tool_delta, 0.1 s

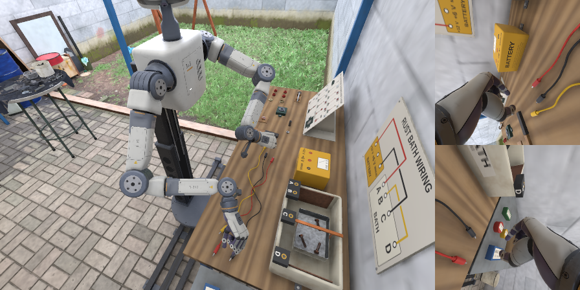R 2 778 266, -44 72 -53, 78 1 -62, 14, tips 15 26 124, 15 67 125, 6 44 74, -10 40 66, -21 39 59. L 239 778 793, 27 73 63, -92 0 40, 14, tips 15 -26 124, 15 -67 126, 6 -44 74, -10 -40 66, -21 -39 60. Base. Camera 891, -4 69 72, 100 5 0

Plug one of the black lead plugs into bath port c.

R529502502500496502500t500500500i500500500m500500500l501500499 L509508521500496500501t500500501i500499500m500500499l500500500 B500500500
